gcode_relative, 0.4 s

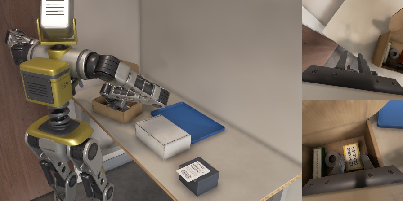R 358 -127 44, 60 -14 -79, -23 -97 0, 44. L 379 178 133, 39 -5 -92, -17 -99 -2, 31. Base. Camera -962 -825 865, 82 33 -46, 38 -93 1

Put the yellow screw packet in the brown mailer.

T1 G91 G1 X0.0 Y0.1 Z3.5 A0.0 B0.0 C0.0 S59.1
T2 G91 G1 X11.3 Y-5.8 Z8.0 A-1.0 B0.4 C-14.0 S58.4
